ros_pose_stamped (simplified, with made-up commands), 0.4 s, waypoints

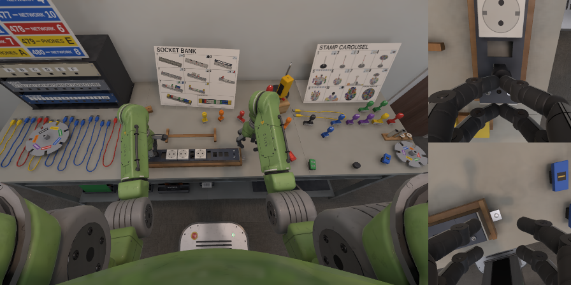R 467 -161 126, 0 0 -100, -28 -96 0, 39, tips 18 -28 146, 18 27 147, -18 27 147, -18 -28 147. L 458 273 86, 0 9 -100, -100 0 0, 0, tips 18 6 146, 18 -7 145, -18 -6 146, -18 6 146. Base. Camera 99 -1 798, 49 -1 -87, -2 -100 0
right_pose: {position: {x: 0.4670, y: -0.1608, z: 0.1258}, orientation: {x: -0.990, y: 0.142, z: -0.001, w: 0.001}}
right_gripper: {position: 0.0388}
right_thumb: {thumb_x: 0.0184, thumb_y: -0.0275, thumb_z: 0.1465}
right_index: {index_x: 0.0184, index_y: 0.0273, index_z: 0.1471}
right_middle: {middle_x: -0.0184, middle_y: 0.0270, middle_z: 0.1470}
right_ring: {ring_x: -0.0184, ring_y: -0.0277, ring_z: 0.1469}
left_pose: {position: {x: 0.4579, y: 0.2735, z: 0.0861}, orientation: {x: -0.706, y: 0.707, z: 0.032, w: 0.029}}
left_gripper: {position: 0.0000}
left_thumb: {thumb_x: 0.0184, thumb_y: 0.0061, thumb_z: 0.1455}
left_index: {index_x: 0.0184, index_y: -0.0075, index_z: 0.1448}
left_middle: {middle_x: -0.0184, middle_y: -0.0061, middle_z: 0.1463}
left_ring: {ring_x: -0.0184, ring_y: 0.0063, ring_z: 0.1462}
base: {forward: 0.0000, left: 0.0000, turn_left: 0.000}

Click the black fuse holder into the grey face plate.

right_pose: {position: {x: 0.4670, y: -0.1609, z: 0.1255}, orientation: {x: -0.990, y: 0.142, z: -0.002, w: 0.001}}
right_gripper: {position: 0.0387}
right_thumb: {thumb_x: 0.0183, thumb_y: -0.0270, thumb_z: 0.1464}
right_index: {index_x: 0.0184, index_y: 0.0273, index_z: 0.1470}
right_middle: {middle_x: -0.0184, middle_y: 0.0271, middle_z: 0.1470}
right_ring: {ring_x: -0.0184, ring_y: -0.0278, ring_z: 0.1468}
left_pose: {position: {x: 0.4599, y: 0.2727, z: 0.0782}, orientation: {x: -0.706, y: 0.707, z: 0.031, w: 0.030}}
left_thumb: {thumb_x: 0.0184, thumb_y: -0.0086, thumb_z: 0.1371}
left_index: {index_x: 0.0184, index_y: 0.0122, index_z: 0.1335}
left_middle: {middle_x: -0.0184, middle_y: 0.0177, middle_z: 0.1319}
left_ring: {ring_x: -0.0184, ring_y: -0.0176, ring_z: 0.1318}
